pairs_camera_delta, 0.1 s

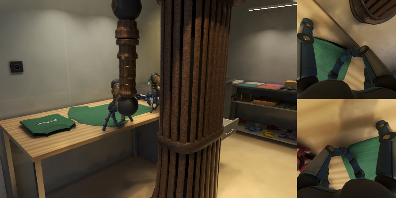R 51 81 1912, 0 98 22, -97 -6 24, 0, tips 0 -10 176, 118 0 176, 0 7 174, -120 0 175. L -213 181 1478, 0 98 22, 72 15 -68, 0, tips 0 11 175, 127 0 172, 0 -8 173, -119 0 176. Base. Camera 1319, 0 -98 -22

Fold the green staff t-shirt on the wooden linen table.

R: position x=+1 y=-4 z=+0 thumb thumb_x=+0 thumb_y=+26 thumb_z=-20 index index_x=-1 index_y=+0 index_z=+1 middle middle_x=+0 middle_y=-34 middle_z=-28 ring ring_x=+3 ring_y=+0 ring_z=+1 | L: position x=+1 y=-4 z=-1 thumb thumb_x=+0 thumb_y=-24 thumb_z=-18 index index_x=-4 index_y=+0 index_z=+2 middle middle_x=+0 middle_y=+31 middle_z=-25 ring ring_x=+2 ring_y=+0 ring_z=+1 | base forward=+0 left=+0 turn_left=+0.0
